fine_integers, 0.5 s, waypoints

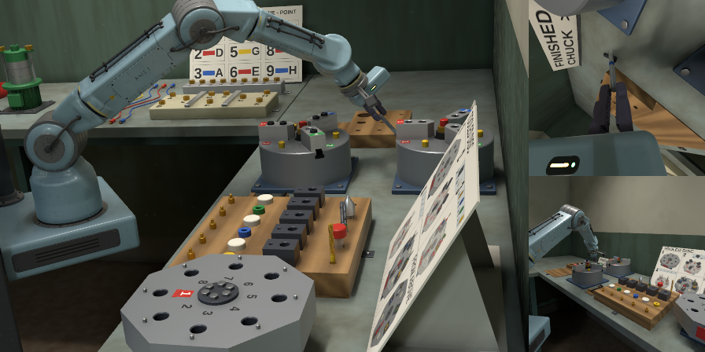R 783 -160 111, 56 -5 -83, -83 3 -56, 9. Base. Camera -163 -1643 622, 37 86 -35, 90 -42 -9
78288,-15963,11148,-18547,19360,-6268,860,0,0,0

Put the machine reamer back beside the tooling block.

78385,-15853,14415,-18539,19351,-6279,0,-8,-10,0
